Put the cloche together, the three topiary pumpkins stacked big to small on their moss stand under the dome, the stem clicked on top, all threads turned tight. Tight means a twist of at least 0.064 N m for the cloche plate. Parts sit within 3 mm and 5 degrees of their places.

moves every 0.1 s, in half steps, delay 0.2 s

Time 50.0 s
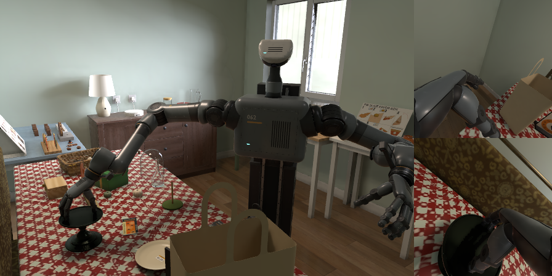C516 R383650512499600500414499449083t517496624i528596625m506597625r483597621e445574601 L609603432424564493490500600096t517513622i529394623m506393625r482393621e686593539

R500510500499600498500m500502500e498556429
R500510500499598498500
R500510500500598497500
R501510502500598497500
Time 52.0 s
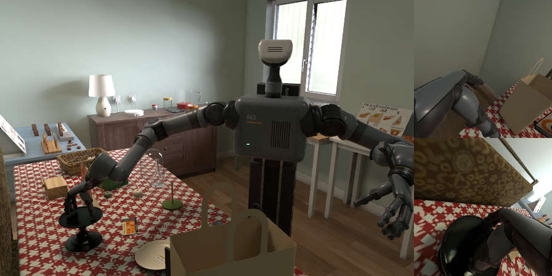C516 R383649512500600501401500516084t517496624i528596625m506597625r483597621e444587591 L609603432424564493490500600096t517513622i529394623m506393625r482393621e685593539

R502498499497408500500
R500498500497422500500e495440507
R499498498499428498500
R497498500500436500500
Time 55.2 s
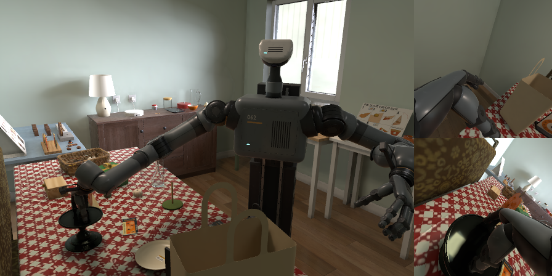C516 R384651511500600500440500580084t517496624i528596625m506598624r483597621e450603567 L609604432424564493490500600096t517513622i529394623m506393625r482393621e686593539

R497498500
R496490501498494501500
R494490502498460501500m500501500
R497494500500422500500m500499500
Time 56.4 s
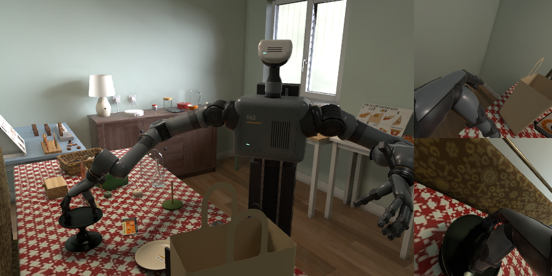C516 R383650512501600501405501470084t517496624i528596625m506597625r483597621e448590600 L608604432424564493490500600096t517513622i529394623m506393625r482393621e686593539

R497500500499422498500
R497500500500428500500
R497498500500430500500
R497496500499428498500
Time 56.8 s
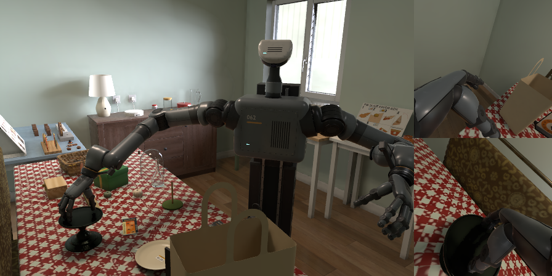C516 R383650512501600501443501418084t517496624i528596625m506597625r483597621e446578603 L609604432424564493490500600096t517513622i529394623m506393625r482393621e686594539

R500500500499422498500
R502504499499434498500
R502512499500466500500
R500514500502506499500
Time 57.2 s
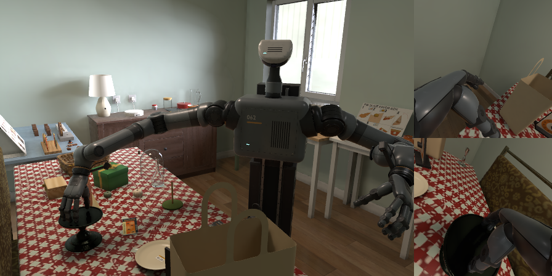C516 R383650512500600500495500400084t517496624i528596625m506597625r483597621e444584596 L609603432424564493490500600096t517513622i529394623m506393625r482393621e686594539

R500510503503548500500
R498510504503574500500m500501500
R500512503502578499500
R503512500500574497500e513500534
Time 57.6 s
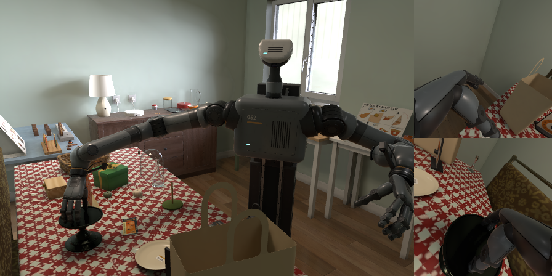C516 R383651512499600500494500400084t517496624i528596625m506597625r483597621e445584595 L609604432424564493490500600096t517513622i529394623m506393625r482393621e686593539

R504512499500574497500e520546525
R503510500500580500500e520560512
R501510502502586499500
R500510500502592499500
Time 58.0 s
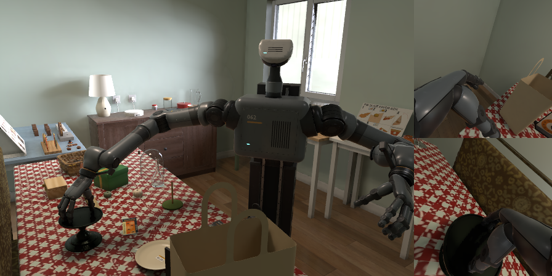C516 R383651512500600500441500419084t517496624i528596625m506597624r483597621e447584603 L609604432424564493490500600096t517513622i529394623m506393625r482393621e686593539

R500510497502596499500
R500510497499598498500m500500501
R500510500499598498500
R500510503502598499500e501536411
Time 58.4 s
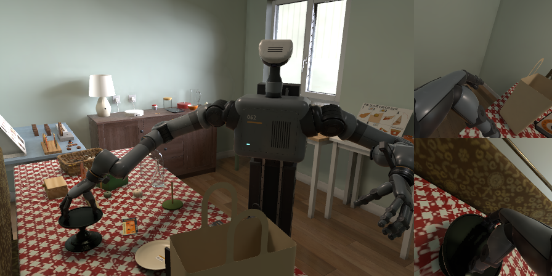C516 R383651512500600500403500474084t517496624i528596625m506597624r483597621e450596599 L609604432424564493490500600096t517513622i529394623m506393625r482393621e686593539

R501510502502598499500m500499501e497520403
R500510500499600498500e501514395
R500510500499592498500e508512397
R503510500500558497500m500497501
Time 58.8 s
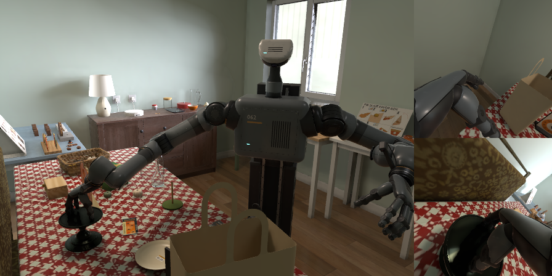C516 R383651512499600500411499546085t517496624i528596625m506599624r483597621e450603581 L609604432424564493490500600096t517513622i529394623m506393625r482393621e686593539

R503510500500522497500
hold
Rm500496502
R498506501m500496501
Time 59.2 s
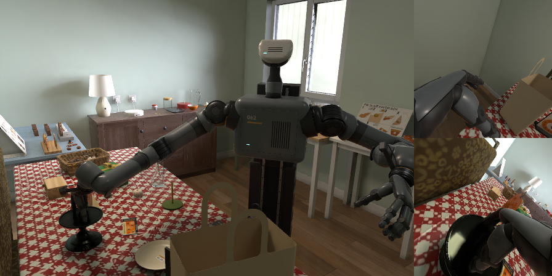C516 R383651512500600501439499579085t517496624i528596625m506599624r483597621e451604566 L609604432424564493490500600096t517513622i529394623m506393625r482393621e686593539

R500490500m500496501
R502470499
R503452495497498503500m500499500
R513450487495494504500m500502499
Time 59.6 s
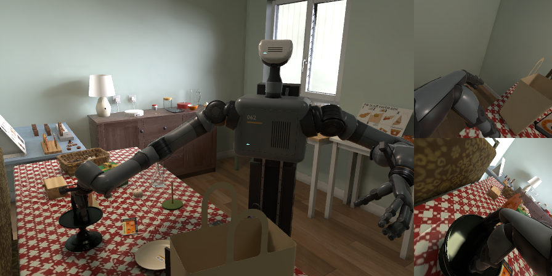C516 R384650512501600501439500579083t517496624i528596625m506596625r483597621e451604566 L609604432424564493490500600096t517513622i529394623m506393625r482393621e686594539

R531458474488486505500
R545466460481480505500
R554468452480476507500e506512532
R559466449478474508500e506510529
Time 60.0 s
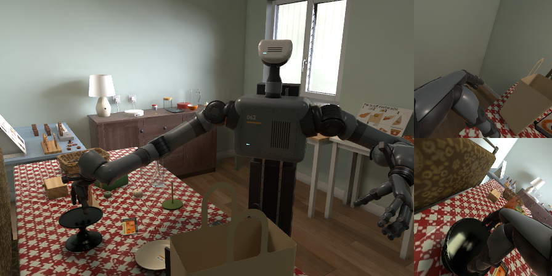C516 R387640508498600496435502576083t517496624i528596625m506596625r483597621e450604569 L609604432424564493490500600096t517513622i529394623m506393625r482393621e686593539

R563466448475472508500
R562466446475472508500
R562468446475474508500
R560468447475474508500
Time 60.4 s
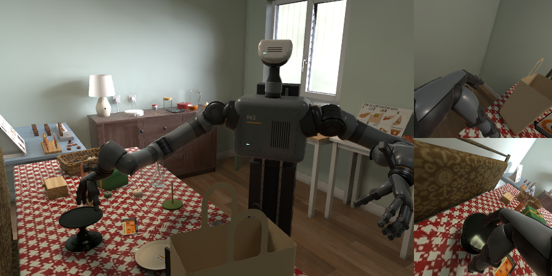C516 R399633497495597478421509561084t517496624i528596625m506597624r483597621e452606575 L609603432424564493490500600096t517513622i529394623m506393625r482393621e686593539

R560468447475472508500e507510512
R560468447475472508500e506508511
R560468447475474508500e508508506
R562470446475472508500e508510504
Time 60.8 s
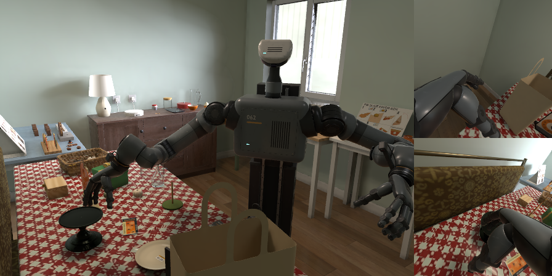C516 R411626486495592461411513544084t517496624i528596625m506597624r483597621e454610578 L609604432424564493490500600096t517513622i529394623m506393625r482393621e686593539

R560468447475472508500e507510502
R559468446475472508500e507510499
R559468446475472508500e507510496
R560468447475472508500e507510496
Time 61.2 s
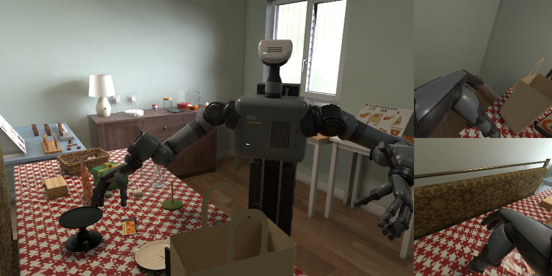C516 R427618472500582442403513519084t517496624i528596625m506597624r483597621e455612579 L609604432424564493490500600096t517513622i529394623m506393625r482393621e686594539

R559468446474474509500e508508494
R559470446475474508500
R551474452478476508500
R544476459480478507500
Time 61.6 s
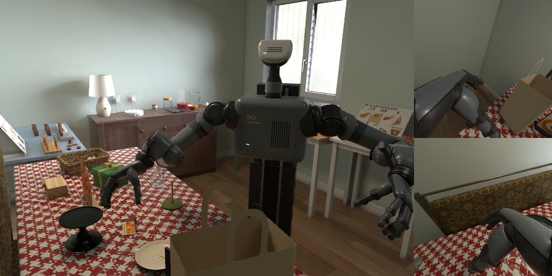C516 R440610460508570429400508496084t517496624i528596625m506597624r483597621e457613577 L609603432424564493490500600096t517513622i529394623m506393625r482393621e686593539

R533482470485484504500
R522488482491490502500
R511494491496494501500
R503498497497498500500
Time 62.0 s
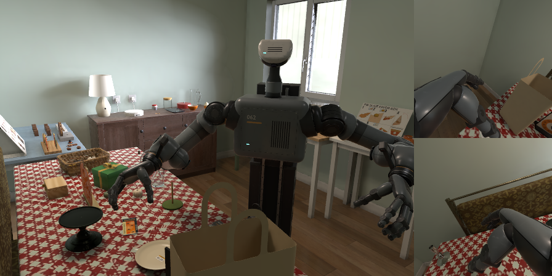C516 R450604450517560422402501480084t517496624i528596625m506597624r483597621e458615574 L609604432424564493490500600096t517513622i529394623m506393625r482393621e686593539

hold
hold
hold
hold
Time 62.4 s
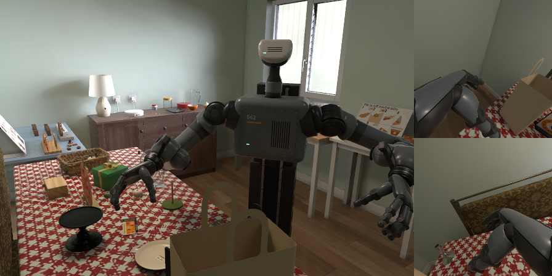C516 R452603449518558421403500478084t517496624i528596625m506597624r483597621e459616574 L609604432424564493490500600096t517513622i529394623m506393625r482393621e686593539

B498500502
B492500507
B483500516
B473499525
R505494506 L506496508 B464499532
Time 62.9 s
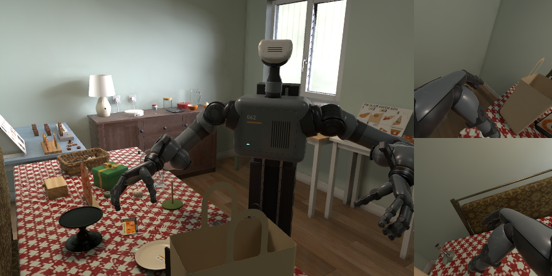C516 R453604449519558421403501477084t517496624i528596625m506597624r483597621e459616575 L610604433424564492490499599096t517513622i529394623m506393625r482393621e686593541

B457499538
R503498503 B451498543
B444497551
L501498504 B440497554
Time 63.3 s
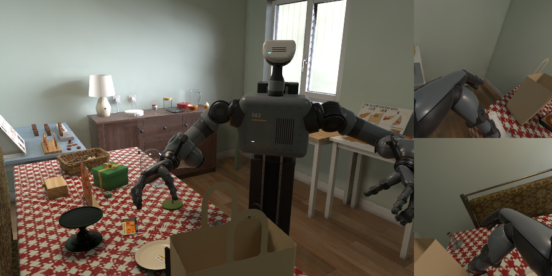C516 R470603453526558423405500468084t517496624i528596625m506597624r483597621e464616578 L628604452425564485481500598096t517513622i529394623m506393625r482393621e693593566

B435497556
B433496559
R498498501 B432496561
B431496561
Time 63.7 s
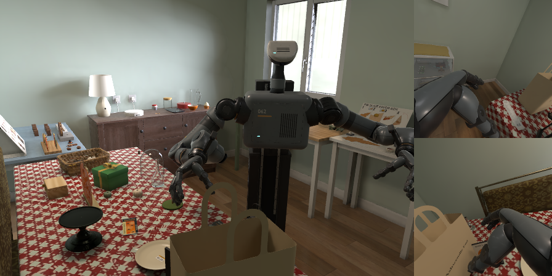C516 R498604463538558428412500453084t517496624i528596625m506597624r483597621e472616586 L654604488428564473465499594096t517513622i529394623m506393625r482393621e700593612

B433496558
B435496558
B438497555
B443497549
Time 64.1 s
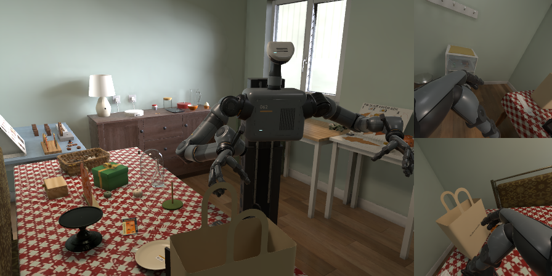C516 R528603481551558437422500437084t517496624i528596625m506597624r483597621e479616596 L676604535435564460448500585096t517513622i529394623m506393625r482393621e698593664

B448498545
B455498540
R497504497 B462498533
B471499526
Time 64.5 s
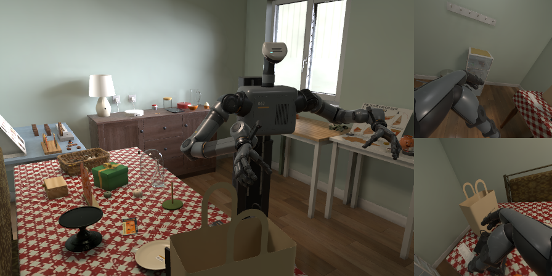C516 R550603500561558445433500426084t517496624i528596625m506597624r483597621e483616606 L688603577442564450435500576096t517513622i529394623m506393625r482393621e689593708

L501502494 B480499516
R498502494 L498502491 B489499508
R498504494 B497499502
B500499495
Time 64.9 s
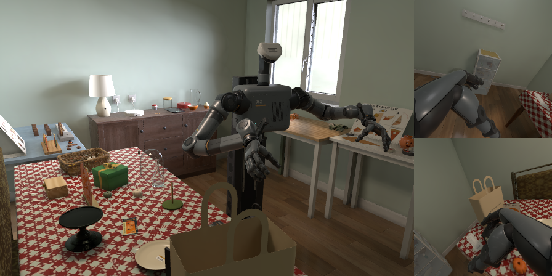C516 R559603512565558451439500420084t517496624i528596625m506597624r483597621e485616612 L691603599446564445429500570096t517513622i529394623m506393625r482393621e681593730

B501499488
B500499480
R497498503 B500499472
B500499464
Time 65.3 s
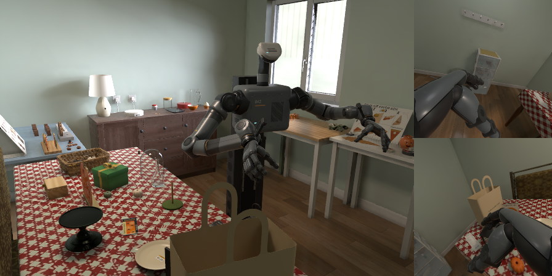C516 R556604512564558450438500421084t517496624i528596625m506597624r483597621e483616614 L689604597445564446430500571096t517513622i529394623m506393625r482393621e682593729

L497500497 B500499457
B500499451
R497500500 B500499445
B500499440
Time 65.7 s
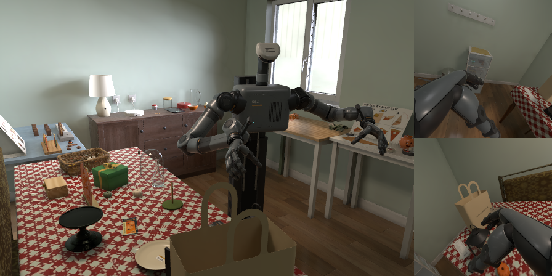C516 R538604515559558443430500428084t517496624i528596625m506597624r483597621e476616623 L679604585440564452438500578096t517513622i529394623m506393625r482393621e686593717

B500499434
B499499430
R498500501 L499500498 B499499426
B500499423
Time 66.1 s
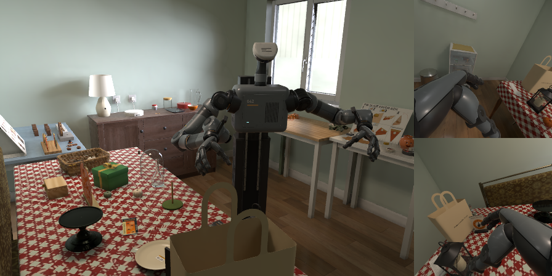C516 R507604523547558434418500442084t517496624i528596625m506597624r483597621e466616641 L659604567432564464453500588096t517513622i529394623m506393625r482393621e690593695

B500499420
B499499418
B499499417
B499499417
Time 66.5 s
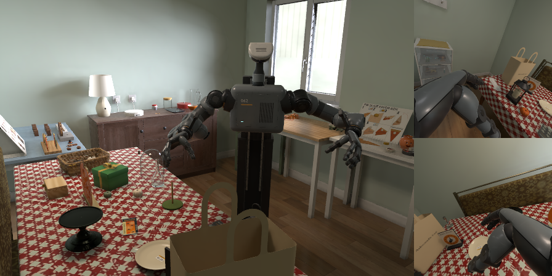C516 R471604542531558425407500463084t517496624i528596625m506597624r483597621e459616667 L629604549426564481475500597096t517513622i529394623m506393625r482393621e689593666

B499499416
B499499417
B499499420
B499499422
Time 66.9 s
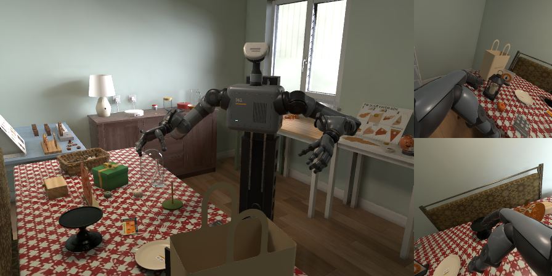C516 R439604571511558419401500487084t517496624i528596625m506597624r483597621e458616695 L593604538423564500500500600096t517513622i529394623m506393625r482393621e680593637

B499499425
B499499428
B499499433
B499499439
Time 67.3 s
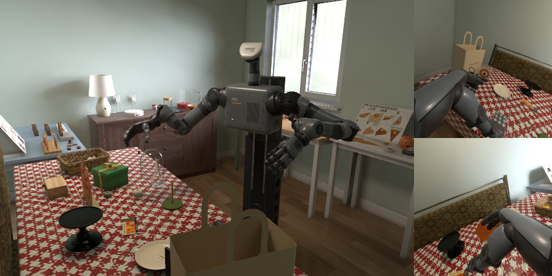C516 R416604605491558419401500511084t517496624i528596625m506597624r483597621e464616721 L558604537426564518524500597096t517513622i529394623m506393625r482393621e666593612

B499498444
B499498450
R500500497 B498498456
L503500500 B498498463
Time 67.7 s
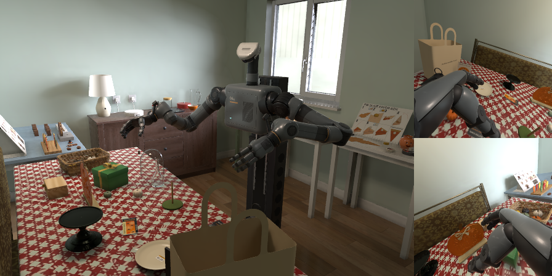C516 R403604636476558422405500530084t517496624i528596625m506597624r483597621e473616741 L530604542430564532542500591096t517513622i529394623m506393625r482393621e650593595

B499498469
B500498477
B499498485
R500500497 L502500499 B499498494
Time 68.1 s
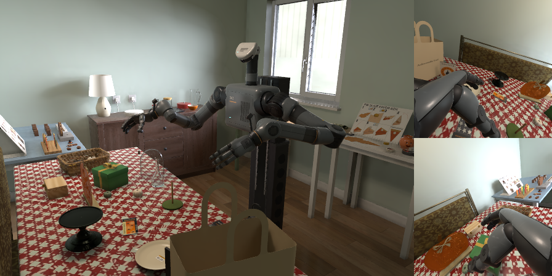C516 R399604656467558425409500541084t517496624i528596625m506597624r483597621e480616751 L514604548435564540552500585096t517513622i529394623m506393625r482393621e639593586

B504498498
B516498500
B531498503
B545499511
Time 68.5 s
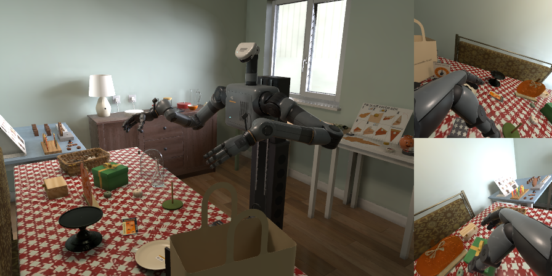C516 R398604661465558426410500543084t517496624i528596625m506597624r483597621e482616754 L510604549436564542555500584096t517513622i529394623m506393625r482393621e636593584

B553500515
B554501513
B551501511
B543501509
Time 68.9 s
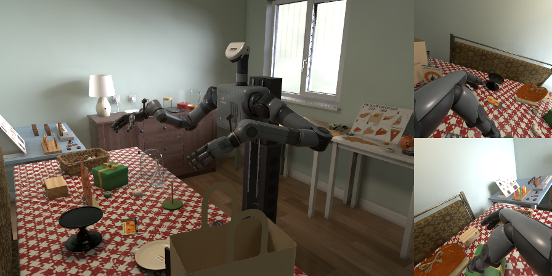C516 R381604655463558427411501545084t517496624i528596625m506597624r483597621e467616746 L491604541437564543556500583096t517513622i529394623m506393625r482393621e619593574

B530501508
B515501507
hold
hold
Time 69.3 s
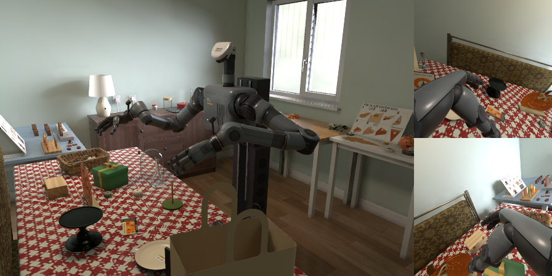C516 R365604643464558427410501544084t517496624i528596625m506597624r483597621e451616736 L476604530437564543555499583096t517513622i529394623m506393625r482393621e604593565

hold
R497502500
hold
hold
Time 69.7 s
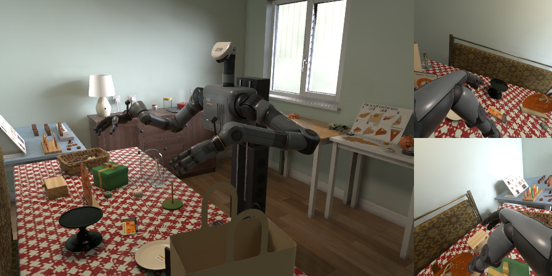C516 R366603641465558426410500543084t517496624i528596625m506597624r483597621e449616734 L479603530436564542554500584096t517513622i529394623m506393625r482393621e605593565

hold
hold
hold
B500500500
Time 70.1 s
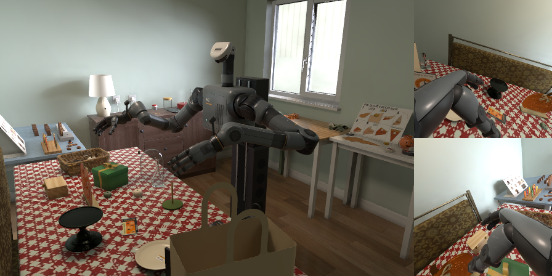C516 R365604641465558427410500543084t517496624i528596625m506597624r483597621e449616734 L477604530436564542555500584096t517513622i529394623m506393625r482393621e604593565

hold
Lr501516502
Lr504543493
Lr505563466
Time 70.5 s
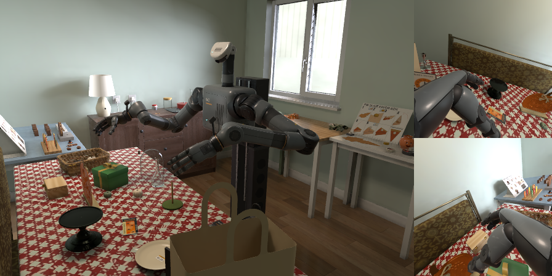C516 R365604641465558427410500544084t517496624i528596625m506597624r483597621e449616734 L477604530436564542555500584096t517513622i529394623m506393625r482393621e604593565

Lr503550448
hold
hold
Lr500501493
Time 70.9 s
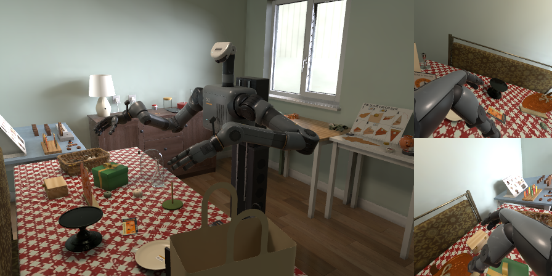C516 R366604641465558427410500544084t517496624i528596625m506597624r483597621e449616734 L477604530436564542555500584096t517513622i529394623m506393625r487456592e604593565

Lt500499501i500501501m500502500r500500495
L497512513500502500500t500493502i499507501m500507500
L495528528500506500500t500489502i499511501m500512500
L493546545499508498500t500490501i499514501m500512500
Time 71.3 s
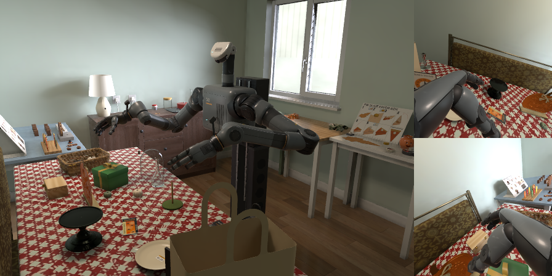C516 R366604641465558427410500544084t517496624i528596625m506597624r483597621e449616734 L477604530436564542555500584096t517513622i529394624m506393625r487461569e604593565

L492560559499510498500t500489500i499512500m500512500
L488566567498512501500t500490500i499512500m500512500
L488572570497512500500t500489500i499511500m500512500
L488574573499512498500t500487500i499512500m500512500
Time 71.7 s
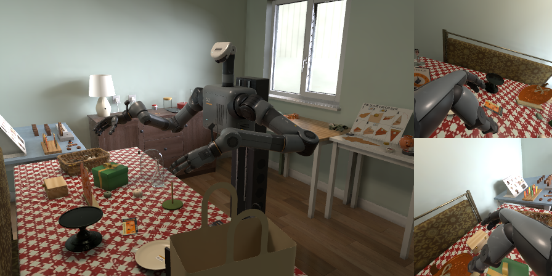C516 R366604641465558427410500544084t517496624i528596625m506597624r483597621e449616734 L476613539439565545559500580076t517501624i528409625m506407625r487460567e605596568

L488574573499514498500t500489500i499512500m500512500
L488574573499514498500t500490500i499512500m500512500
L488574573500514500500t500491500i499506500m500511500
L489568569500512500500t500491500i499506500m500505500
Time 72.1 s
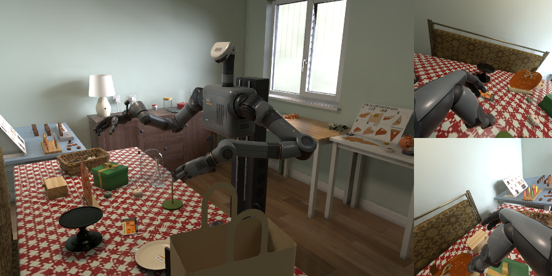C516 R366604641465558427410500544084t517496624i528596625m506597624r483597621e449616734 L473630555444566550567501574048t517487624i526424625m506422625r487460567e605603573

L490562560499510498500t500500499i500502500m500501500
L492548546499508498500t501489497i499509498m500506498r500499499
L494534534500506500500t500497500i500501500m500502500r500499500
L497518518500504500500
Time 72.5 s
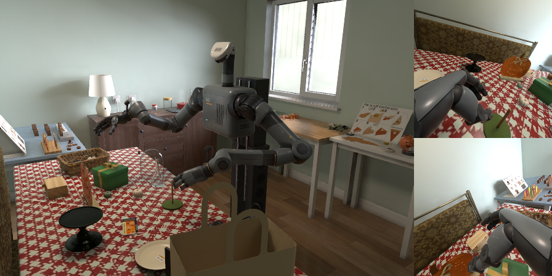C516 R366604641465558427410500544084t517496624i528596625m506597624r483597621e449616734 L471645570449567554574501568030t517478624i525432625m506431625r487460567e602610579

L499506506t499501501i500499501m500500501r500500501
Lt499500500i500499500m500499500
hold
L500500500
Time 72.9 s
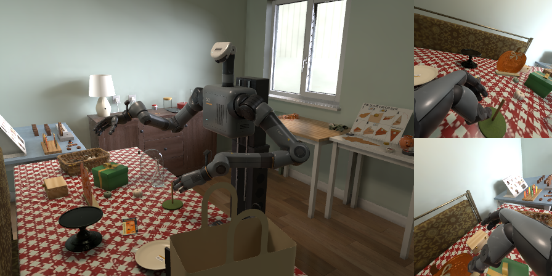C516 R366604641465558427410500544084t517496624i528596625m506597624r483597621e449616734 L471650575451567556576501565024t517474623i525434625m506434625r487459567e601613580

L492508509i500499500
L481516521
L476520528
L473522530
L475520526
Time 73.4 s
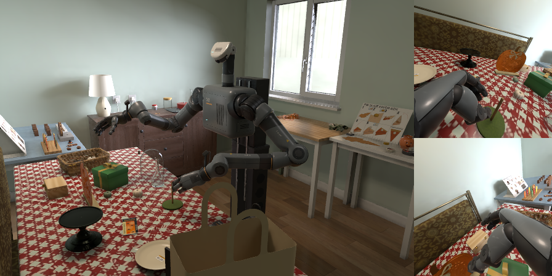C516 R366604641465558427410500544084t517496624i528596625m506597624r483597621e449616734 L469651577451567556576501565024t517474623i525433625m506433624r487459567e599615582

L481516521
L484512518
L484512518
L490508513
